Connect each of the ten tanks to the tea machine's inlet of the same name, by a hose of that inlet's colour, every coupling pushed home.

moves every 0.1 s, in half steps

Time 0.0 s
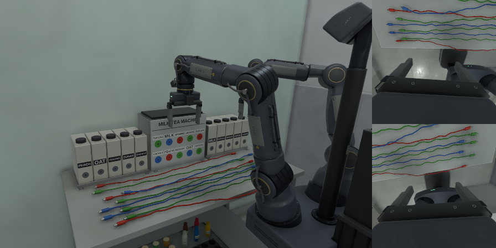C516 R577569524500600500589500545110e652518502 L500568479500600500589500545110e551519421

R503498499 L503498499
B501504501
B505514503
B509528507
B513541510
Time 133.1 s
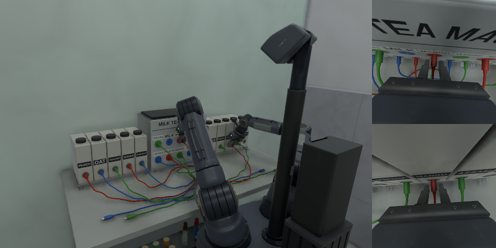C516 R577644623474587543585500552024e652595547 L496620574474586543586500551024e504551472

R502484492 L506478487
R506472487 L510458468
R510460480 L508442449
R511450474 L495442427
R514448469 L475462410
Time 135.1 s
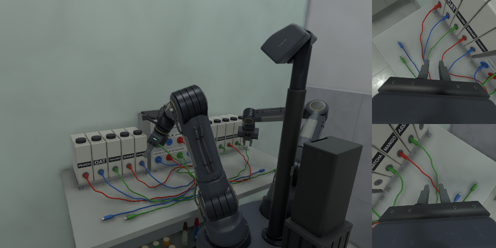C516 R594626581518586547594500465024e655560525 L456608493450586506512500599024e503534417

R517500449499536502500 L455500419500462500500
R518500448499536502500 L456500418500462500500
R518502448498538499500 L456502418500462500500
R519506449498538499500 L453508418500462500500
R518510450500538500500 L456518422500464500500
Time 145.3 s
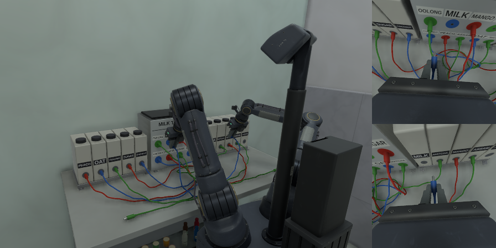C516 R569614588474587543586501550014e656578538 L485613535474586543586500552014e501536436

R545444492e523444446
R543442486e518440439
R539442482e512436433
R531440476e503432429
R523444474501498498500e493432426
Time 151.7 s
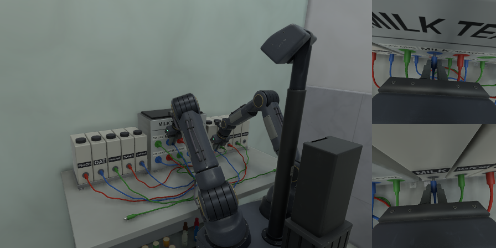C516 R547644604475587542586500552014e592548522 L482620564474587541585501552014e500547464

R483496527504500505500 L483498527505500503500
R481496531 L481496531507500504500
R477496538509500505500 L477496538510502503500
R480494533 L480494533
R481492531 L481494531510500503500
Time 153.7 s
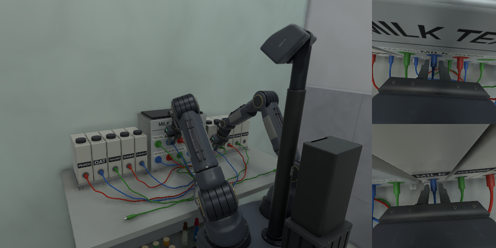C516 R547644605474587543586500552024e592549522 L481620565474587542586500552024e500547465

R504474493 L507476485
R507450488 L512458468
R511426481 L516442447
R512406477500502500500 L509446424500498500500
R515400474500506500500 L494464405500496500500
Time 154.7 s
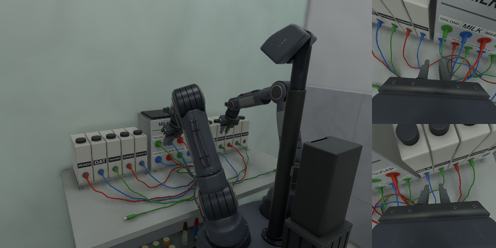C516 R560611593485587548596500529024e604535500 L478609529465587535571500571024e503535433

R566502465500538500500e505486456 L478504424499462502500
R567508466500538500500 L480504425499462502500
R566508465498538499500 L479504422500462500500
R567508466498538499500 L479504422500462500500
R566508465500538500500 L480504425500462500500
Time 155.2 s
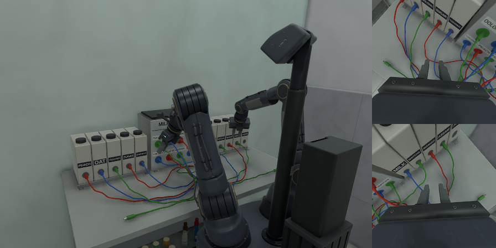C516 R578613584503587550600500494024e607532490 L472610509454587521542500591024e504534422

R567508463500538500500 L480504425498462499500
R567508463500538500500 L481504423498464499500
R567508463500538500500 L481504423500464500500
R567508463501540498500 L482504421500462500500
R567508463498540499500 L482504421499462502500
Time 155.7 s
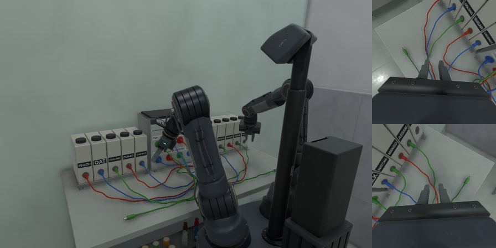C516 R596616575520587546591501459024e608530482 L466611488451587504508500600024e504534412

R565508462498538499500 L481506423499462502500
R564512464500536500500 L483510427500462500500
R567514463500538500500 L482516426500462500500
R563520465500538500500 L483528431500464500500
R561530469498538499500 L483538436500462500500
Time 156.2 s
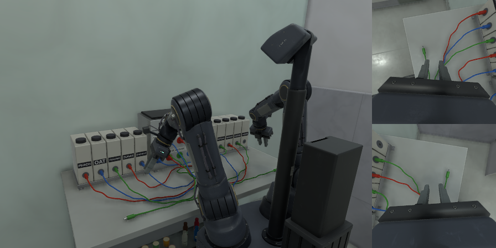C516 R613620565534587535571501429024e603531477 L461616468452587486472500596024e504535405

R557544476498536499500 L483554447500464500500
R558562481500536500500 L483574455497466501500
R549578488501526498500 L483586466500474500500
R537584497500512500500 L483592478500488500500
R525578501500504500500 L488584486500496500500
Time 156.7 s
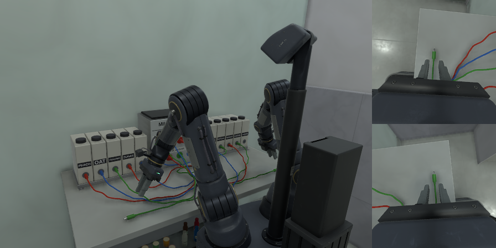C516 R627638561543587525550500413024e592534489 L456637458457586474449500586024e502534417

R514556504 L492558493
R508532502 L496534495
R503512499
L501500498
hold
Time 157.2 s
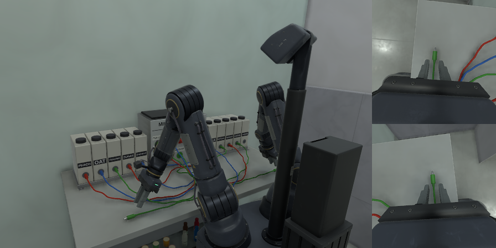C516 R629646562543587525550500413024e588537497 L455645457457586474448500586024e500535425

hold
hold
R502498501
hold
R502498501
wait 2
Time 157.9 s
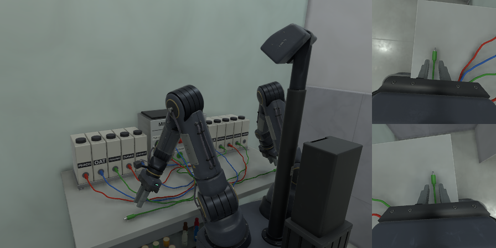C516 R629646563543587525550500413024e588537497 L455645457457586474449500586024e500535425

hold
R510514503 L493514496
R515528509 L486530492
R521542512 L480544490
R522548513 L478550487
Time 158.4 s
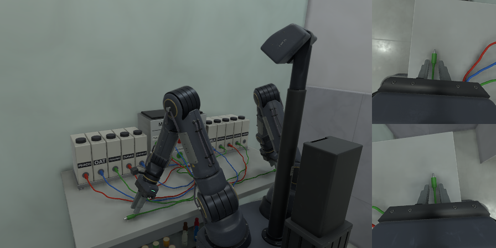C516 R632653565543587525550500413024e587540504 L451653455457586474448500586024e497536431

R520540510 L482542487
R515528507 L487528490
R508514502 L494514494
hold
hold
R501500498500500500476 L501502498500500500476
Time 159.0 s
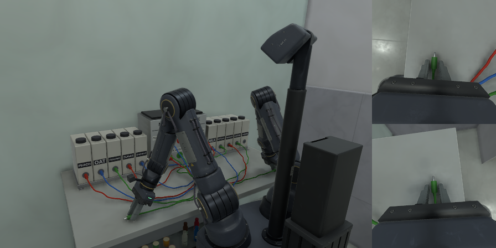C516 R634658566543587525550500413024e586544511 L449658454457586474448500586024e494539437

hold
hold
hold
hold
hold
L500498500
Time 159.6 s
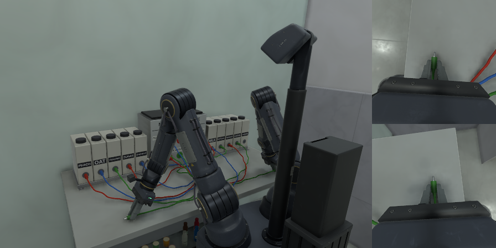C516 R634658566543587525550500413014e586544511 L449658454457586474448500586014e494539437

R501492503 L503484502
R500482504 L506464506
R499468509 L509434512
R499456513 L511412516
R497448517500494500500 L514398520500504500500
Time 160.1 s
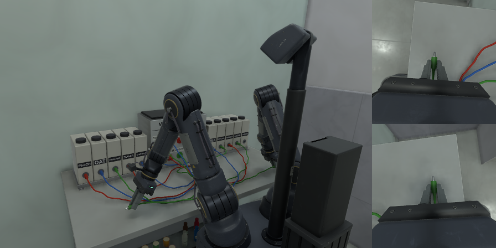C516 R634652569543587525550500413014e589541507 L450645456457587474448500586014e499535425

R497446517500488500500 L512396519500512500500
R496448519500478500500 L513398522500522500500
R495452520500468500500 L513404524500532500500
R495456523503464499500e566476465 L518416532500536500500
R495460523503462499500e572480469 L525428541500536500500
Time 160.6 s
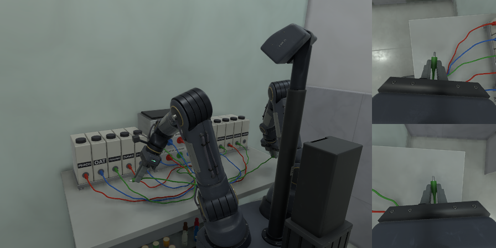C516 R632638574536587534568500427014e602534497 L454619463453587485469500595014e504535405

R494464525500462500500e570488477 L534446553497536501500
R491466530500462500500 L540460561499538502500
R492472533500462500500 L546478567500538500500
R491474534500462500500 L548490568501536498500
R491478539500462500500 L550498572500538500500
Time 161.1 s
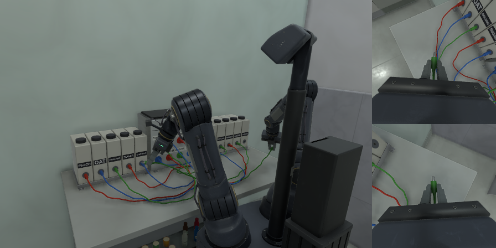C516 R630630582522587545590500456014e621532493 L465610480450587501503501600014e504535406

R491482541502464501500 L553502571500538500500
R491488541502462501500 L553502571501538498500
R490492540500462500500 L551502570503538499500
R490496540500462500500 L551502570502538501500
R490500540500462500500 L550502568500536500500
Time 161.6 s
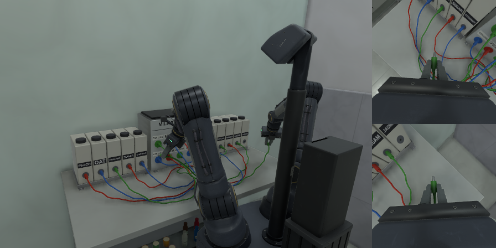C516 R627627594505587549599500489014e627534499 L478611500453586519538501593014e504534415

R490500540502460501500 L554502570501536498500
R490502540502462501500 L554502570501538498500
R491502539501462498500 L552502569500538500500
R491502539501462498500 L552502569500536500500
R491502539500462500500 L553500567500538500500
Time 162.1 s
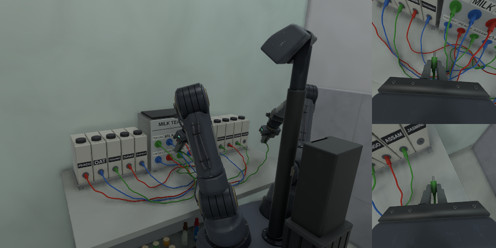C516 R624628606488587548597500524014e629539509 L493612520463587533567501574014e505533427

R489504538500462500500 L553500567503536499500
R487508541502464501500 L560502576503534499500
R487512546502470501500 L564502583500530500500
R487518546501482498500 L565502586500518500500
R485524545501492498500 L566504589501508498500
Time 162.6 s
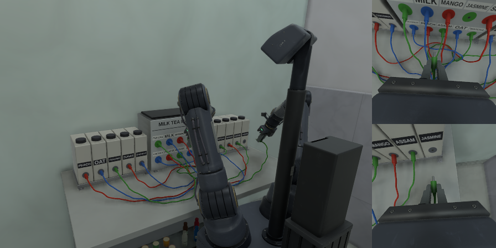C516 R621632618474587543586501551014e629546522 L509612542473587542585501553014e508536444

R484530542 L561506588
R483534539 L555508591
R483534532 L532520587
R485532526 L508530580
R487526518 L490528559
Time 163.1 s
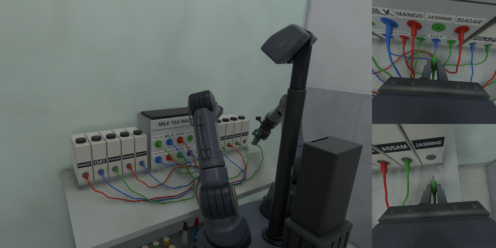C516 R616641628474586543586500551014e626555533 L521617566474587542586500552014e516545468

R491516511 L483520536
R496506502 L487510513
hold
hold
R499496497
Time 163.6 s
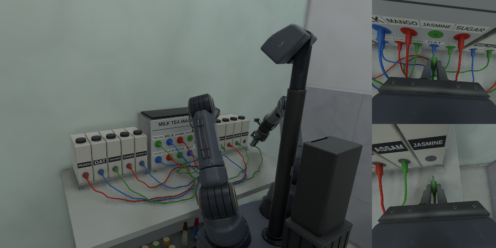C516 R615644630474586543586500551014e626557535 L518620571474587543586500552014e516548472

L498498499
hold
R499496497
R498496496
hold
hold
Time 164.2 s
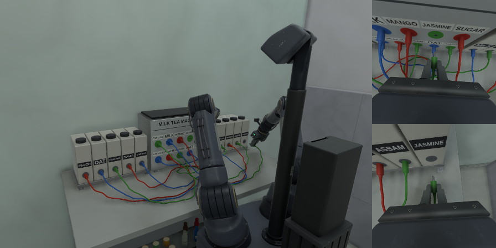C516 R615644630474586543586500551014e625556535 L518620571474587542586500552014e516548473

hold
hold
R491496511500498500500 L492498509
R484496523 L482498522
R477498535 L476500532
R476498537 L475498534
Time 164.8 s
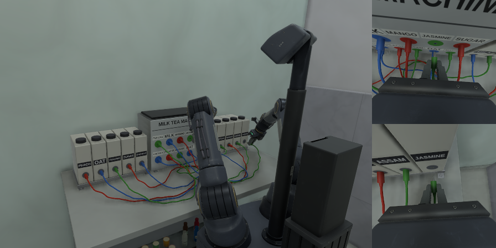C516 R611644636474587543585500552014e623560538 L515620577474587542586500552014e515551476

R480496530 L481496528
R485496521 L485496521502500501500
R488496516 L488496516
R489498514 L486498515
R486496520 L486498520502500501500
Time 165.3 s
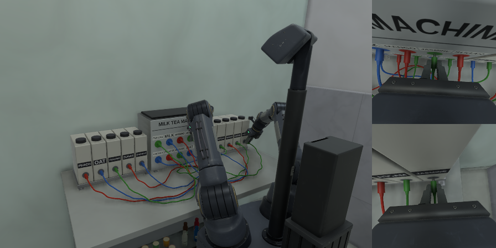C516 R608644641474587542585501552014e620565543 L511620582474587542586501552014e514556481

R482496526506500501500 L482498526505500503500
R480494530 L479496532507500504500
R477494538509502505500 L475496538510502503500
R481492531 L477494535
R482492529510500503500
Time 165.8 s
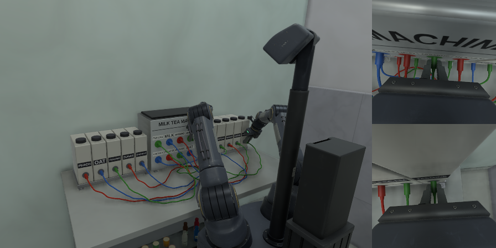C516 R607644643474587541585501552014e619569545 L510620584474587541586501552014e515559484

R489492519508500502500 L487494518508500502500
R496494507506500501500 L494496506
R500494500504500500500 L498496499506500501500
R501496494 L501498494503500499500
R501496494 L500498493
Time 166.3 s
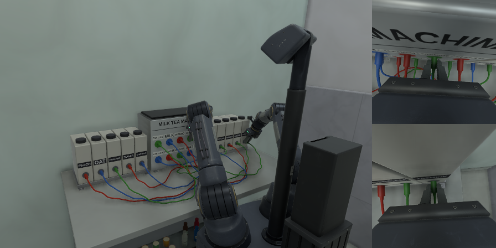C516 R607644643474587542585501552014e620566544 L510620584474587542586501552014e514557482

R500496496503500499500 L500498493
hold
hold
hold
R501496494500500500531 L500498493500500500531
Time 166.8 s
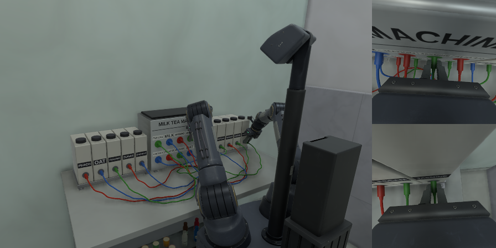C516 R607644642474587543585500552014e620565543 L510620584474587543586500552014e514556481

hold
hold
hold
L501496494
hold
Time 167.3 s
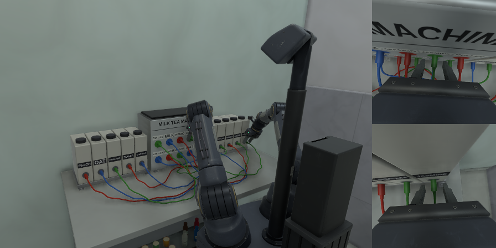C516 R608644642474587543585500552045e620565543 L511620583474587543586500552045e514556481

R499496497 L501498498
R502482492 L505486491
R508464484 L510470480
R519440469 L516452465
R528420458e509452459 L523438451
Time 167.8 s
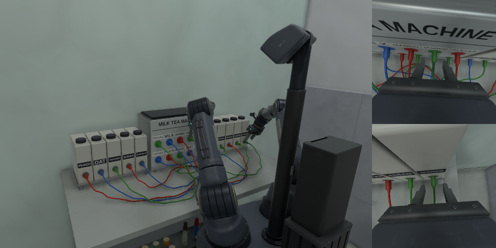C516 R611634638474587543586500552045e622560539 L513613578474587543586500552045e515552477

R539414447 L528436435
R548420440 L528444423
R556430434 L527452416
R564440429 L527460413e489462428
R565446432 L524466414
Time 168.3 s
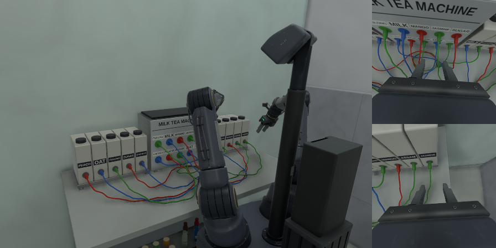C516 R626615621474586543586500552045e629546522 L521600557474587543586500552045e514540459

R560450436 L523470418
R546462451 L519476437
R531476467 L511484458
R515488483 L505492480
hold
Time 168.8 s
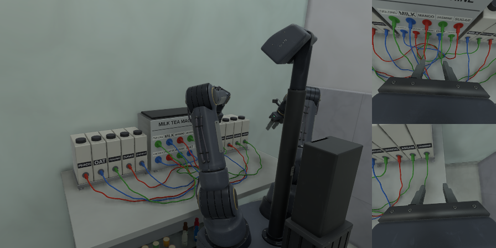C516 R635608612474587543585500552045e634541512 L525595545474587543586500552045e513535447

L499500497
hold
hold
hold
hold
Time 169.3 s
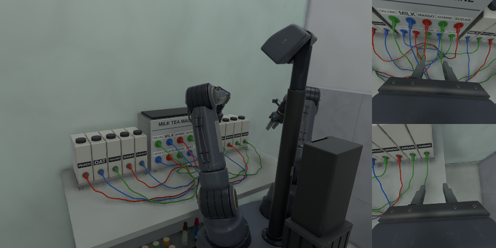C516 R635608612474587543585500552045e634541512 L525595545474587543586500552045e513535447

hold
hold
hold
hold
hold
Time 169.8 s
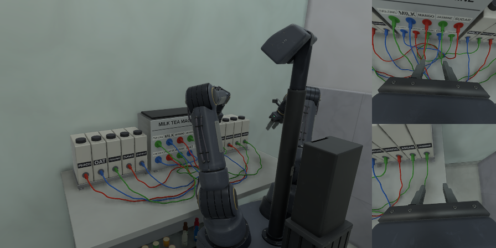C516 R635608612474587543585500552045e634541512 L525595545474587543586500552045e513535447

done
